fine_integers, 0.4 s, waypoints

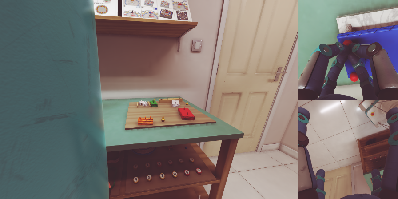R 273 -391 1246, 0 0 -100, 0 100 0, 126, tips 0 -73 123, 72 0 123, 0 72 123, -72 0 123. L 74 742 930, 0 -1 -100, -98 -19 0, 3, tips 0 9 122, 5 0 120, 0 -8 123, -7 0 121. Base. Head 60 16. Camera 124 80 1036, 49 83 -27, 86 -51 0
27308,-39068,124648,9,-31407,-19,12610,0,-7255,12322,7238,0,12328,0,7238,12328,-7240,0,12327,7398,74243,92974,24180,-19878,97,339,0,865,12193,513,0,11955,0,-815,12255,-697,0,12150,0,0,0,10385,2782

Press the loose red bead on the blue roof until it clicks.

27312,-38963,124677,9,-31407,-5,12610,0,-7253,12323,7235,0,12329,0,7235,12329,-7235,0,12329,7145,74361,94110,24158,-19874,107,0,0,863,12071,617,0,11950,0,-464,11955,-524,0,11960,-65,-1,-2,10375,2786
